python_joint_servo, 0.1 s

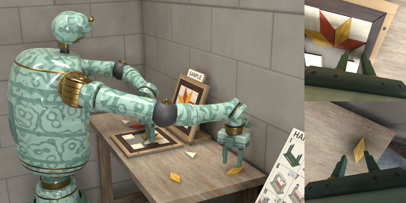R joints 84 41 -77 49 111 -101 5, 614 -415 841, -1 1 -100, 56 -83 -2, 47. L joints 92 2 -99 91 -128 97 60, 420 -64 845, 0 0 -100, -1 -100 0, 33. Torso joints 274. Base. Camera -174 -1552 1512, 36 88 -30, 92 -39 -3
right.servo_j([1.462, 0.716, -1.342, 0.860, 1.944, -1.770, 0.085])
right.gripper.move(0.047)
left.servo_j([1.601, 0.027, -1.725, 1.583, -2.242, 1.695, 1.056])
left.gripper.move(0.033)
torso.move(0.274)
base.move(0.000, 0.000, 0.000)

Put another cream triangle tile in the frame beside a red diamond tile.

right.servo_j([1.464, 0.683, -1.337, 0.772, 1.916, -1.743, 0.054])
left.servo_j([1.595, 0.012, -1.726, 1.561, -2.244, 1.693, 1.059])
left.gripper.move(0.000)
